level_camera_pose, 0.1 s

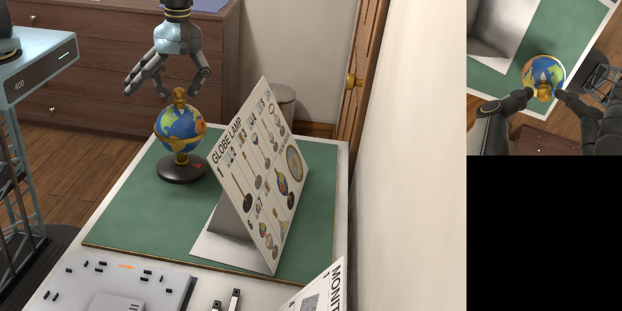R -120 487 1051, -1 100 -2, -98 -1 -18, 39, tips 0 -33 176, 30 125 157, 0 30 178, -30 125 157. Base. Camera 745, 2 54 84, 100 -3 0
R470622513499600498402499482039t500500500i500500500m500500500r500500500 B500500500

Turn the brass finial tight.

R470622513499600499413499451036t500503500m500497500
